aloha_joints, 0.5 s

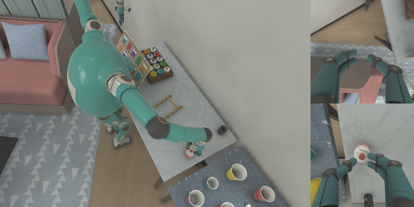R joints 70 109 -94 88 112 -58 -105, 313 -635 877, -1 0 -100, -4 100 0, 25, tips 0 -22 145, 12 20 147, -12 20 147. L joints 88 115 -91 105 -75 75 -111, 329 544 971, -1 0 -100, -45 -89 0, 25, tips 0 22 146, 12 -20 147, -12 -20 147. Torso joints 473. Base. Camera -145 -795 1970, 31 43 -85, 88 -46 9
[1.536, 2.005, -1.594, 1.833, -1.307, 1.302, -1.931, 0.20, 0.000, 0.022, 0.146, 0.012, -0.020, 0.147, -0.012, -0.020, 0.147, 1.220, 1.899, -1.640, 1.529, 1.959, -1.021, -1.825, 0.19, 0.000, -0.022, 0.145, 0.012, 0.020, 0.147, -0.012, 0.020, 0.147, 0.473, 0.000, 0.000, 0.000]

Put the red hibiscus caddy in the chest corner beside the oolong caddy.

[1.537, 2.005, -1.593, 1.833, -1.307, 1.302, -1.930, 0.20, 0.000, 0.023, 0.146, 0.012, -0.021, 0.147, -0.012, -0.020, 0.147, 1.182, 1.860, -1.659, 1.504, 1.970, -0.963, -1.834, 0.08, 0.000, -0.013, 0.145, 0.012, 0.012, 0.147, -0.012, 0.012, 0.147, 0.473, 0.000, 0.000, 0.000]
